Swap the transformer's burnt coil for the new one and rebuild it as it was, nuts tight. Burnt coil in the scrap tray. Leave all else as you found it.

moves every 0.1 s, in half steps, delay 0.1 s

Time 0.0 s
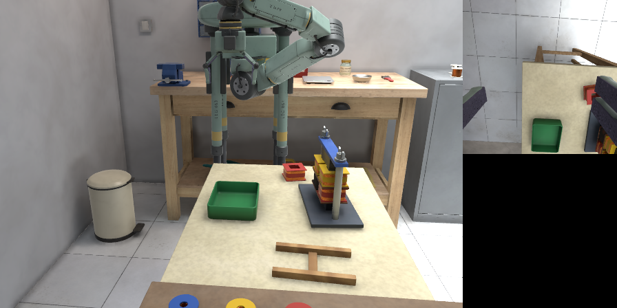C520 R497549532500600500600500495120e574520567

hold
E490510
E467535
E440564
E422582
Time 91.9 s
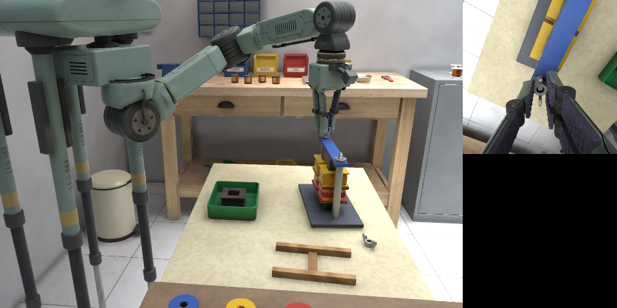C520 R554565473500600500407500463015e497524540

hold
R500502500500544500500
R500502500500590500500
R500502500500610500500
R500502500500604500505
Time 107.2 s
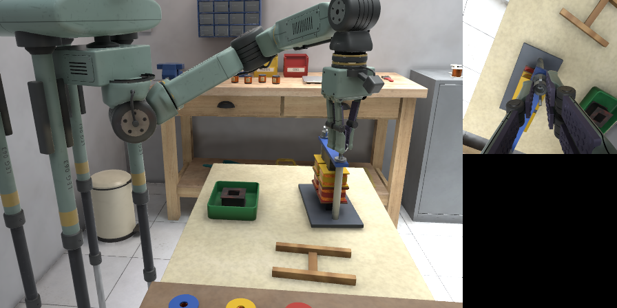C520 R553563433500600500407500462015e512524510

R499512498
R499512498
hold
hold
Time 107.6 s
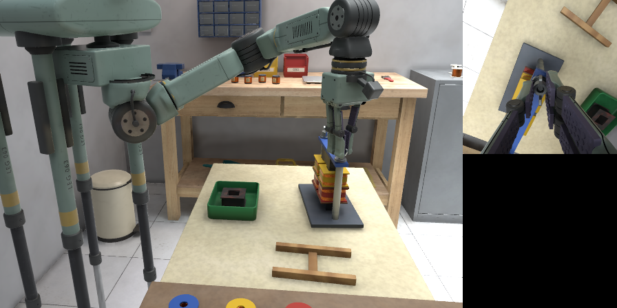C520 R553565433500600500407500462015e512525511

R500504500498546501500
R500504500498590501500
R500504500500608500500
R500502500500604500506
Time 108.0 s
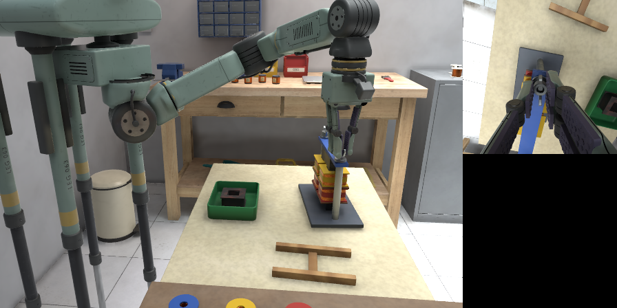C520 R553566433500600500400500504015e514529511

R500502500500566500500
R500500500500524500533
R498498501
R500494500
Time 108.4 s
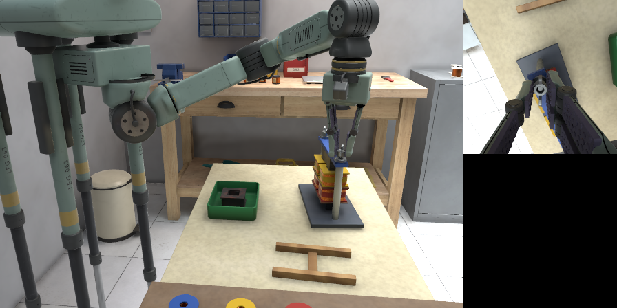C520 R553566433500600500409500542021e514530511

hold
R500498500
hold
hold
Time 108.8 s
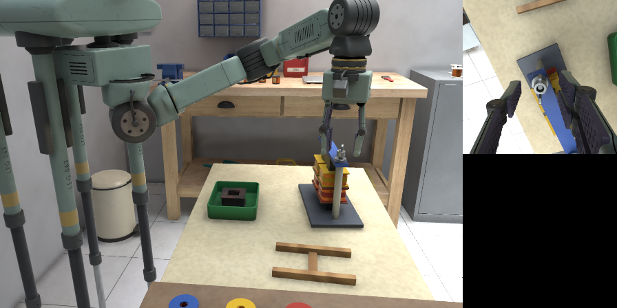C520 R553565433500600500409500542048e514530511

R474500488
R450500479500498500500
R442500492
R451500514500498500500
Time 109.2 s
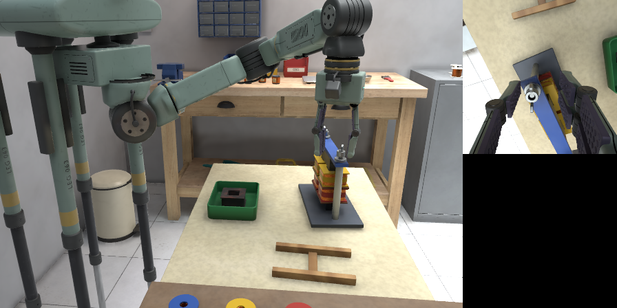C520 R546565430500600500409500541048e514529512

R468500536501498502500
R488500547500498503500
R515500548500496503500
R537502539
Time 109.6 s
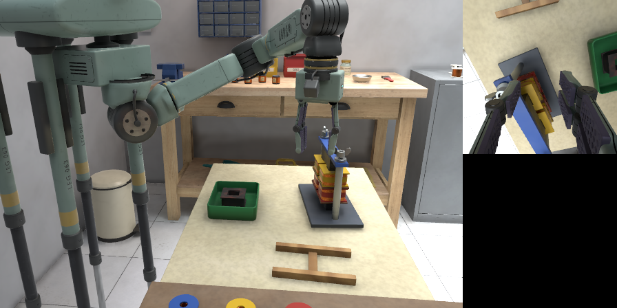C520 R541565438500600499408500540048e511530520

R548502516
R546502489500498500500
R531500463502496499500
R514500449
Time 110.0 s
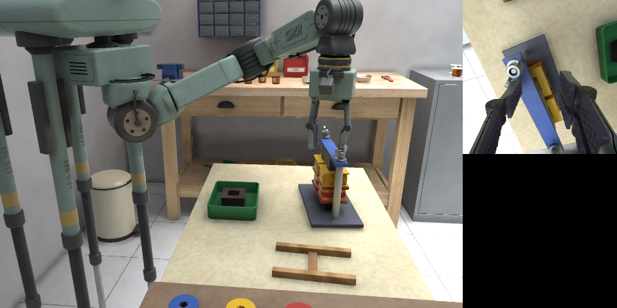C520 R550565440499600500408499538047e513530516

R487500448500498497500
R463500458499498498500
R452500481
R454500508498498501500
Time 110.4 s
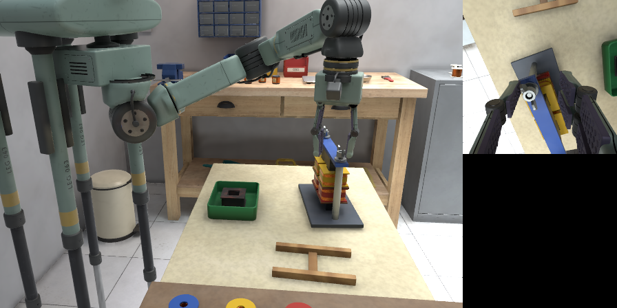C520 R546565430500600500407500537048e514529511

R466500534
R485500550500498500500
R512500548
R534500542501496502500
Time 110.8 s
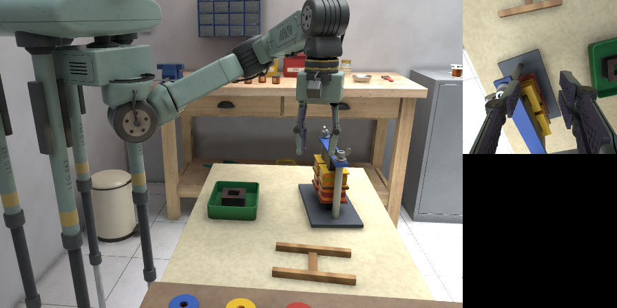C520 R541565437501600500407501536048e511530520

R547500518
R547502491
R532502464500498500500
R515502450499496498500
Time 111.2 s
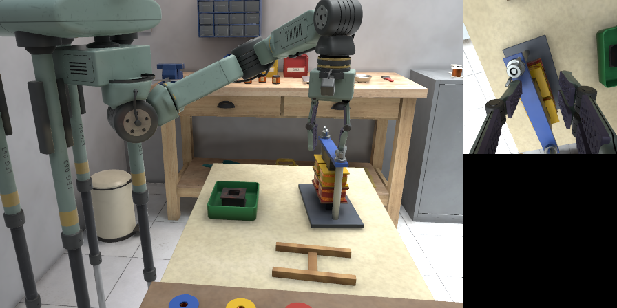C520 R550565439499600500406499534047e513530516

R488500450
R466500455500498497500
R452500478502498499500
R453500507500498500500
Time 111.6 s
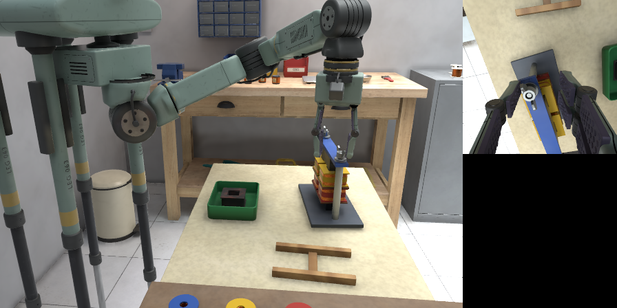C520 R546566430500600500405500532048e514529511

R465500533498498501500
R482500547
R509500550500498503500
R532500543501496502500
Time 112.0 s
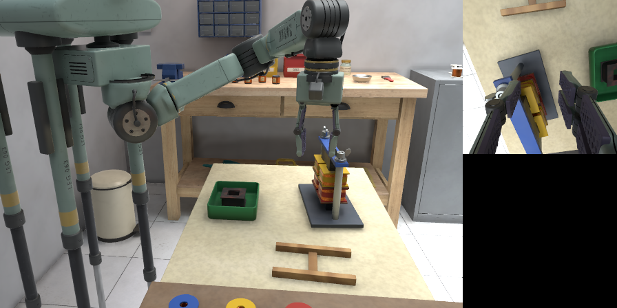C520 R540566437500600500405500531048e511529520

R547500520
R546502492500498500500
R535502467
R516502452502496499500
